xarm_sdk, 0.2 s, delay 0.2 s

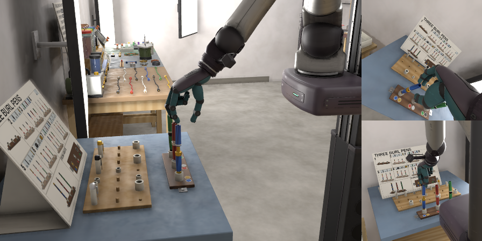R 471 121 192, 5 1 -100, 100 8 5, 29, tips 16 25 124, 23 69 125, 7 68 126, -10 40 66, -21 39 59. Base. Camera 542 1093 514, -6 -95 -32, -100 7 -1
arm.set_servo_cartesian([471.0, 120.9, 191.9, 177.0, -0.3, 94.4])
arm.set_gripper_position(253)
arm.move_thumb(15.6, 24.9, 124.1)
arm.move_index(23.4, 68.7, 125.3)
arm.move_middle(6.5, 68.3, 125.5)
arm.move_ring(-9.8, 39.9, 65.7)
arm.move_little(-21.1, 38.8, 59.5)
base.move(0.0, 0.0, 0.0)

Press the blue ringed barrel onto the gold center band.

arm.set_servo_cartesian([466.6, 118.0, 187.9, 177.0, -0.3, 94.4])
arm.move_thumb(15.5, 25.0, 124.2)
arm.move_index(23.9, 68.4, 124.8)
arm.move_middle(6.6, 68.8, 125.1)
arm.move_ring(-9.9, 40.0, 65.0)
arm.move_little(-20.9, 39.1, 59.4)
base.move(-0.1, 0.0, 0.0)
